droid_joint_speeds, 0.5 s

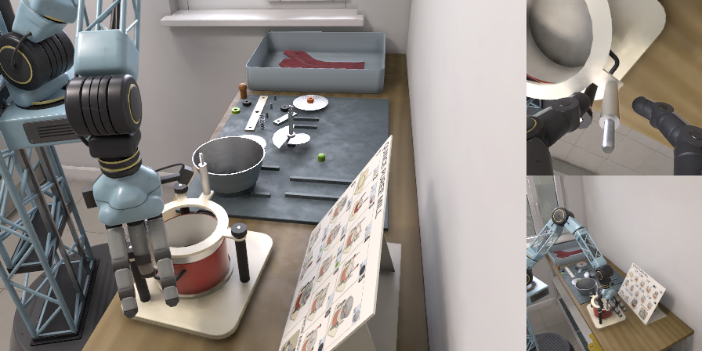R joints 26 40 -50 110 40 50 -17, 332 -550 161, 0 0 -100, 16 -99 0, 49, tips 0 -41 177, 30 124 157, 0 31 178, -30 124 157. Torso joints 485. Base. Camera 493 -1171 711, 6 83 -56, 99 -12 -7

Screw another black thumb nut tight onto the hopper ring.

[-0.05, -0.12, -0.02, 0.22, -0.03, -0.12, -0.05, 0.73, 0.000, 0.003, 0.000, 0.000, 0.000, 0.000, 0.000, 0.000, 0.000, 0.000, 0.000, 0.000, 0.000, 0.000, 0.000, 0.000]
